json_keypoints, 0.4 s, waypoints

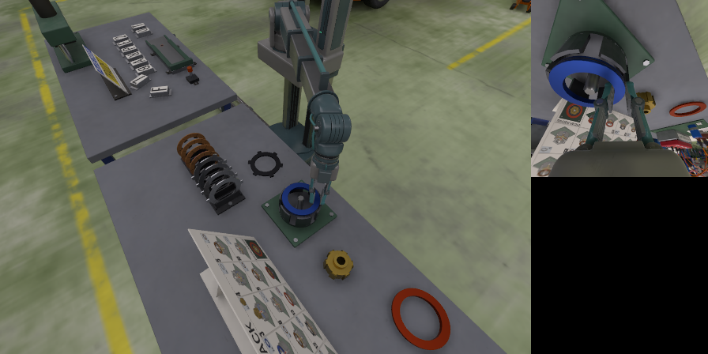R 523 746 97, 21 21 -96, -71 71 0, 18. Base. Camera 862 976 735, -33 -49 -81, -82 58 -2
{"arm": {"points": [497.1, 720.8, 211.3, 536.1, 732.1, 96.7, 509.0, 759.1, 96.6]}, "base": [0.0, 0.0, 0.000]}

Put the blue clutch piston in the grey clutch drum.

{"arm": {"points": [497.3, 721.7, 212.1, 541.2, 726.6, 97.3, 503.8, 764.5, 97.0]}, "base": [0.0, -0.4, 0.000]}
